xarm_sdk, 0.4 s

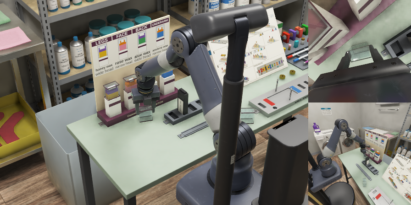R 572 18 48, 16 -6 -99, -37 -93 0, 58. Base. Camera -764 875 1245, 67 -45 -59, -57 -82 -2
arm.set_servo_cartesian([572.4, 18.4, 48.2, -179.8, -9.9, -21.8])
arm.set_gripper_position(445)
base.move(0.0, 0.0, 0.0)

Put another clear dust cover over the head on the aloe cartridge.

arm.set_servo_cartesian([562.4, 16.8, 75.5, -180.0, -10.1, -19.7])
arm.set_gripper_position(414)
